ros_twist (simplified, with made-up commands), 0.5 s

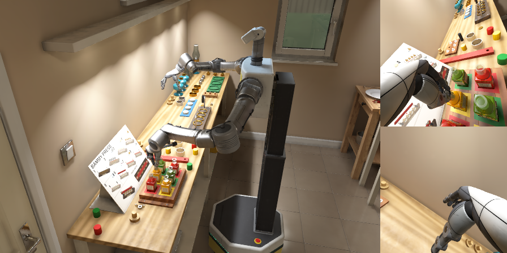R 624 -253 1149, 0 0 -100, 100 0 0, 104, tips 9 -10 133, 25 112 135, 7 113 135, -11 113 131. L 526 438 990, 1 0 -100, -61 79 -1, 3, tips 16 -37 134, 25 -57 135, 6 -57 134, -11 -46 60. Base. Camera 76 1668 1915, 18 -86 -48, -98 -21 0

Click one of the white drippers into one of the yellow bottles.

right_twist: {linear: {x: 0.000, y: -0.001, z: 0.000}, angular: {x: 0.00, y: 0.00, z: 0.00}}
right_gripper: {position: 0.104}
right_thumb: {thumb_x: 0.000, thumb_y: 0.000, thumb_z: 0.000}
right_index: {index_x: 0.000, index_y: 0.000, index_z: 0.000}
right_middle: {middle_x: 0.000, middle_y: 0.000, middle_z: 0.000}
right_ring: {ring_x: 0.000, ring_y: 0.000, ring_z: 0.000}
left_twist: {linear: {x: 0.001, y: -0.001, z: -0.011}, angular: {x: 0.00, y: 0.00, z: 0.00}}
left_gripper: {position: 0.000}
left_thumb: {thumb_x: 0.000, thumb_y: 0.000, thumb_z: 0.000}
left_index: {index_x: 0.000, index_y: 0.000, index_z: 0.000}
left_middle: {middle_x: 0.000, middle_y: 0.000, middle_z: 0.000}
left_ring: {ring_x: 0.000, ring_y: 0.000, ring_z: 0.000}
cmd_vel: {linear: {x: 0.000, y: 0.000}, angular: {z: 0.000}}
